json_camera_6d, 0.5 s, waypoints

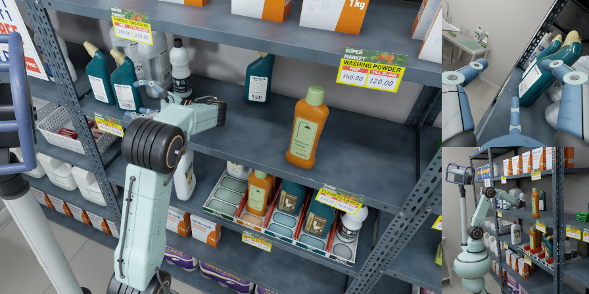R -265 -139 1008, -98 -14 16, 22 -67 71, 98, tips 0 -59 147, 48 28 147, -48 28 147. Base. Camera 1071, 0 -72 -69
{"arm": {"position": [-0.265, -0.139, 1.008], "rotation": [-0.010, -0.728, -0.686, 0.217, -0.671, 0.709], "gripper": 0.098, "thumb": [0.000, -0.059, 0.147], "index": [0.048, 0.028, 0.147], "middle": [-0.048, 0.028, 0.147]}, "base": [0.000, 0.000, 0.000]}

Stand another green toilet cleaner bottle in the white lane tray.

{"arm": {"position": [-0.260, -0.169, 1.037], "rotation": [-0.003, -0.724, -0.690, 0.218, -0.674, 0.706], "gripper": 0.101, "thumb": [0.000, -0.058, 0.147], "index": [0.051, 0.029, 0.147], "middle": [-0.051, 0.029, 0.147]}, "base": [0.000, 0.000, 0.000]}
